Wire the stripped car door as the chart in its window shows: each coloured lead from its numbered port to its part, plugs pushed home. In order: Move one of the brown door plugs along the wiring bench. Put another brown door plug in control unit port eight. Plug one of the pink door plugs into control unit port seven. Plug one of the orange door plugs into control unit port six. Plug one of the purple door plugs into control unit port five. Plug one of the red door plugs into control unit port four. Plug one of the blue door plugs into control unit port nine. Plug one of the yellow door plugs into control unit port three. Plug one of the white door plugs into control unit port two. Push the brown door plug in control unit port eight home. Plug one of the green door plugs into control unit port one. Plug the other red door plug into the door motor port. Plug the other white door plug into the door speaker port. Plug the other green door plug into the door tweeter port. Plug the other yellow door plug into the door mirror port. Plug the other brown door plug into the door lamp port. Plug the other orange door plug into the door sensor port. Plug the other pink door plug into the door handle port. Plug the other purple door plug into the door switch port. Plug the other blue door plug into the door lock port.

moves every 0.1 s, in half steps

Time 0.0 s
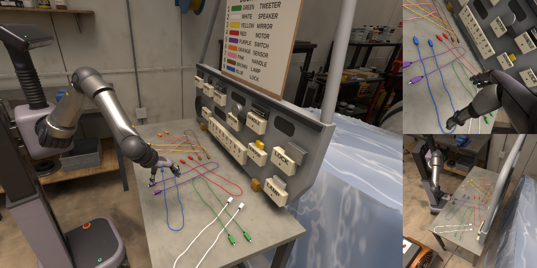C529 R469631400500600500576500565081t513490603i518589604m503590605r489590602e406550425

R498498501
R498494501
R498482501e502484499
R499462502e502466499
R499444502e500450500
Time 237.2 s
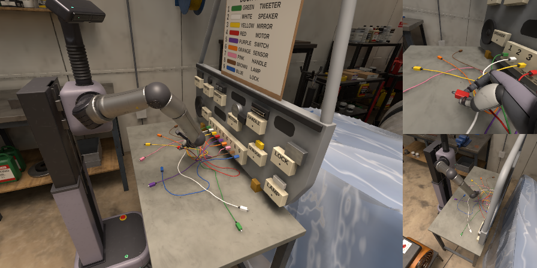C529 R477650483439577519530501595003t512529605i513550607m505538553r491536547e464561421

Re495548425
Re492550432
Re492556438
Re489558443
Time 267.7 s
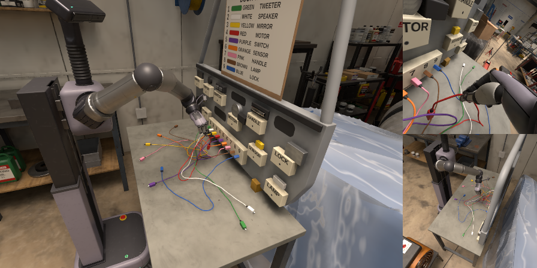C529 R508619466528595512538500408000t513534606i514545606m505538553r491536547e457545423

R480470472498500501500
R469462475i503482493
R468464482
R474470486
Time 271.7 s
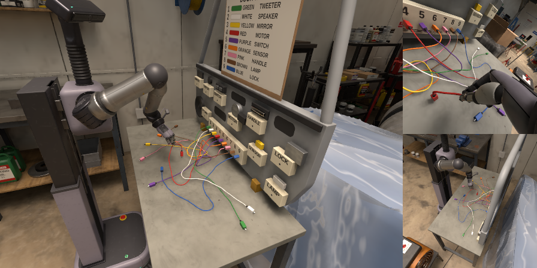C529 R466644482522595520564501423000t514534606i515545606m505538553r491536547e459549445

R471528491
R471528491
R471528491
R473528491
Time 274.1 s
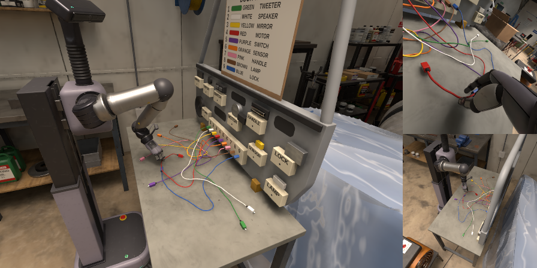C529 R452663475522595520564501423009t513524605i513555605m505536559r492533553e462565456

Rt500494500i499505500
Rt500499500m500500502
Ri500499500
hold
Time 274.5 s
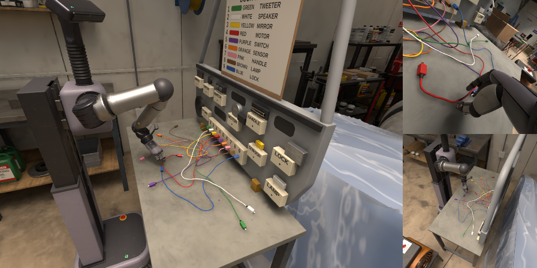C529 R452663475522595520564501423018t513518605i512561605m506536562r491533556e462565456

hold
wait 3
R498498501
R498494501
R498488501
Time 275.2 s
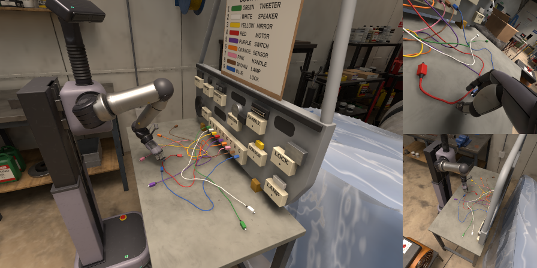C529 R452662475522595520564501423017t513519605i512560605m506536562r491533556e462564456

R498480501
R501472502
R505464503
R510456506
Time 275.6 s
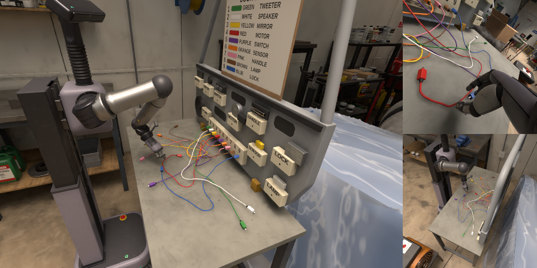C529 R453658475522595520564501423017t513519605i512560605m506536562r491533556e462561454

R515450509
R519446509
R519452509
R515464509
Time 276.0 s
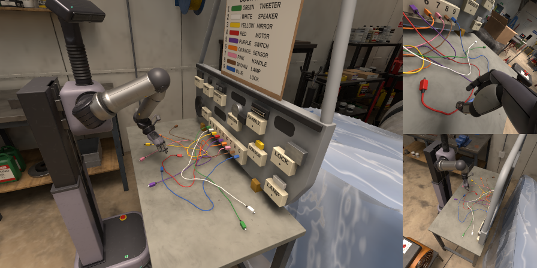C529 R456650476522595520564501423017t513519605i512560605m506536562r491533556e460553449

R510478506
hold
R501496502
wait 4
R500500500
hold
hold
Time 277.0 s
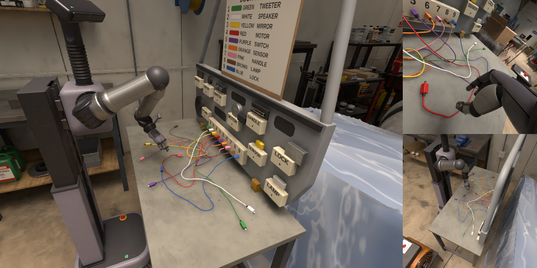C529 R457648477522595520564501423017t513519605i512560605m506536562r491533556e460551447

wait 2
Rt500497500i500504501
Rt500488502i500514502
Rt500478500i500521500
Rt500476498i500523497
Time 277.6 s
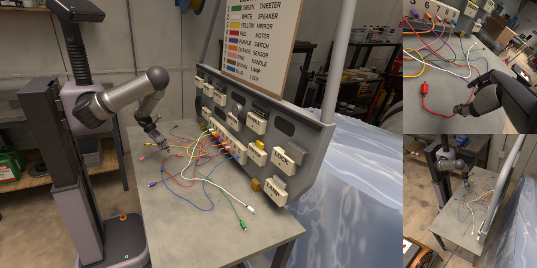C529 R457648477522595520564501423035t512507606i512573607m505536562r491533556e460551447

Rt500482497
hold
hold
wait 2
R499500502t500502501i500499501
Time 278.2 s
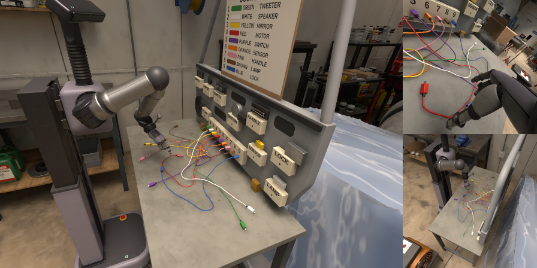C529 R457648477522595520564501423060t512489603i512588603m505536562r491533556e460551447

R501500502498494501500t500509500i500490499
R503500503495488503500t500514495i500483490
R505500505491478506500t500512494i500485488
R508500508490472509500i501490489
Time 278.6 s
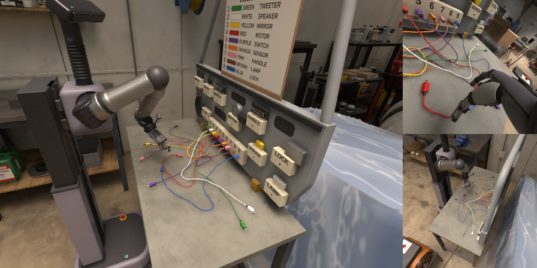C529 R457648477520596519568500427036t513506603i512571596m505536562r491533556e459551447

R509502510488466509500i502490496
R511502511488462509500i502490499
R511502511486462510500t499495490i500495500
R511500511486462510500t500500488i500496500
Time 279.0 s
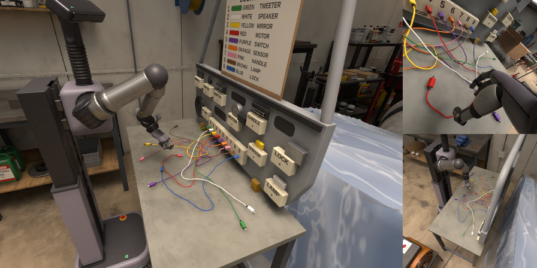C529 R459649478510598515582500443030t513506599i514561592m505536562r491533556e459549445

R511500511486462508500t501509491
R509500512486460508500t501510494
R509502512483460507500t500509497
R509502512483462507500t499501499i500499499
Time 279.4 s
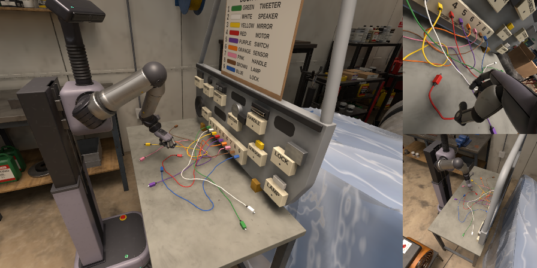C529 R461649480503600508593500463019t514516591i514559592m505536562r491533556e458547444

R509502512483462505500t499500500i501496498m500500499r500500499e496494499
R509500512485462504500t501502500i500501500m500500501r500501500
R509500512484462502500t501504500
R509500512482462503500t501501499i500501500m500500501
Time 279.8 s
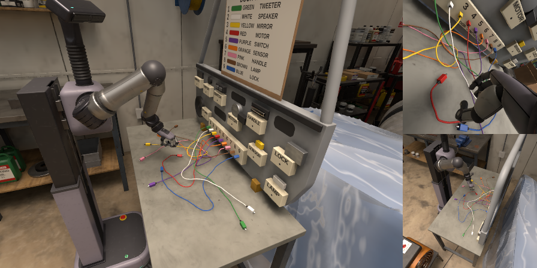C529 R462649481499600498599500484017t514518591i514558591m505536562r491534555e457546444

R507502513482462501500t500502500i500501500
R507502513482462501500r500499500
R507502513483462498500
R507502513483460498500
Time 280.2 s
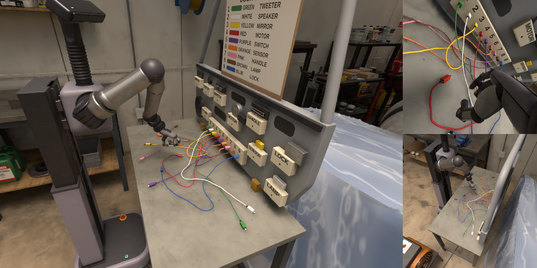C529 R464650483501599488600500506016t514520591i514559591m505536563r492534556e456544447

R507502513482458496500
R507502513482458494500
R507502513482458494500
R507502513481458492500
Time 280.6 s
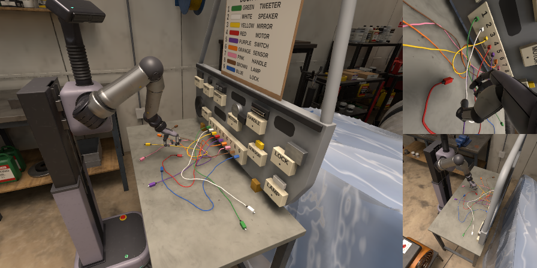C529 R466650485507597478595500530015t514520591i514559591m505536563r491533556e454543450

R507502513483458492500
R507502513483460492500
R507502511485462491500
R507504511485462490500
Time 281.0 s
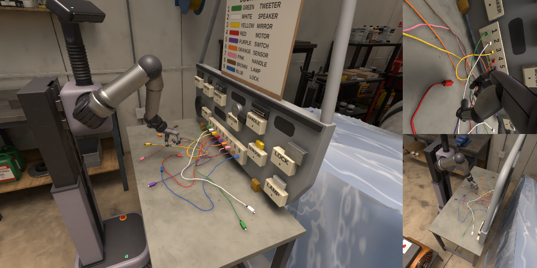C529 R468651486517594472586500552015t514520591i514559591m505536563r491533556e452542453

R504504509485462490500e497502513
R504504509487462489500
R504504509487462489500
R504504509489462489500
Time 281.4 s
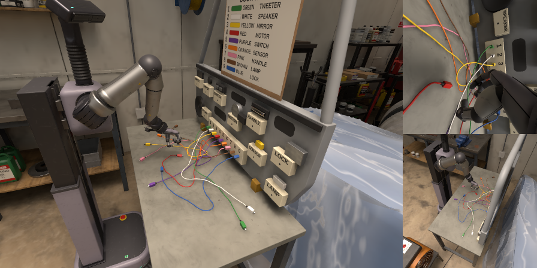C529 R469652488530590469572500569015t514520591i514559591m505536563r491533556e452543456

R504502509488460487500
R504502509490462486500
R506502509490462484500
R506504509492462484500
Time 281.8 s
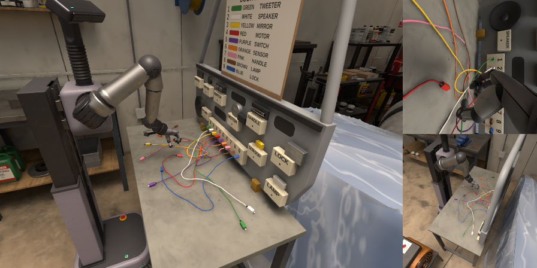C529 R471652489543586472555500584015t514520591i514559591m505536563r491533556e451543458

R506504509492462484500
R504504509494460485500
R506504507494462485500
R506504507494462485500
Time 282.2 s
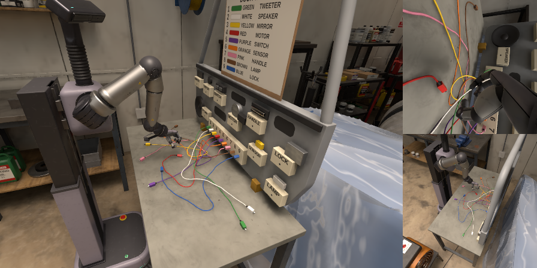C529 R472653491556580480534500594015t514520591i514559591m505536563r491533556e451545459

R505512505496464485500
R503522505496466485500
R503542503499476488500e527550509
R501556504500484492500e530562513
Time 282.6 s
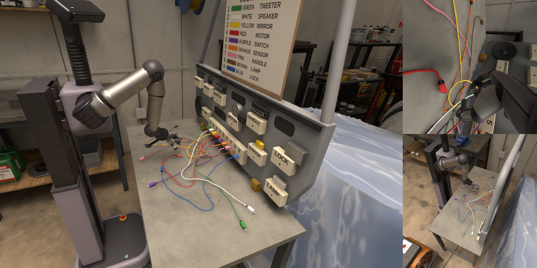C529 R474656492566574490516500599015t514520591i514559591m505536563r491533556e453549461

R501556502
R501544502
R498526501
hold
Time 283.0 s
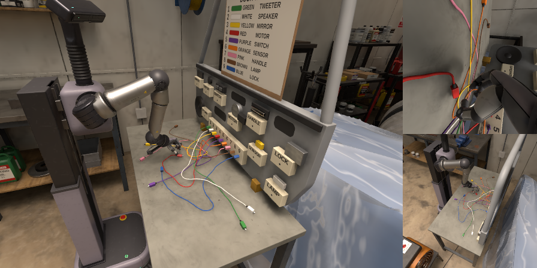C529 R474664492568573492512499599015t514520591i514559591m505536563r491533556e457558462

hold
hold
R500500500504500499500
R500502500510500499500
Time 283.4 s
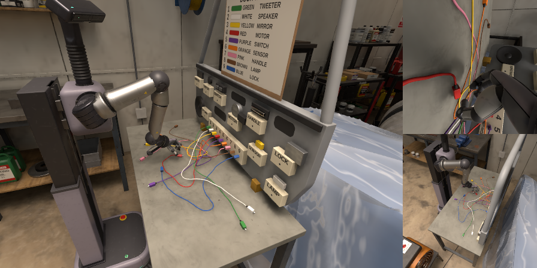C529 R474664492568573493512498599015t514520591i514559591m505536563r491533556e457559463

R500504500522500496500
R500506500532500496500
R501510498536500495500
R501514498536500495500
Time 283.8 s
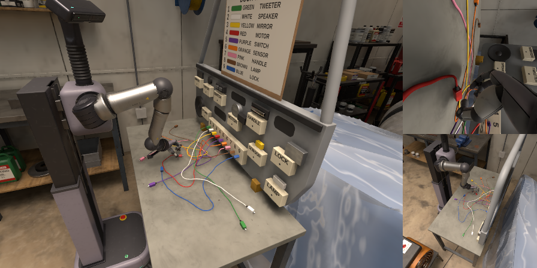C529 R474666492569572505512481597015t514520591i514559591m505536563r491533556e461565459

R501520498528500495500
R500524500517500495500
R500522500
R500518500504500499500
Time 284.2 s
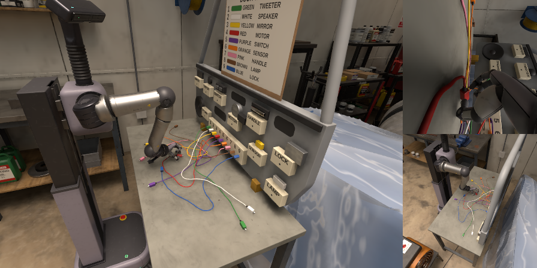C529 R475669492571569512512471595015t514520591i514559591m505536563r491533556e463573457

R500510500
hold
hold
Rt501504500i500496500
Ri500495500
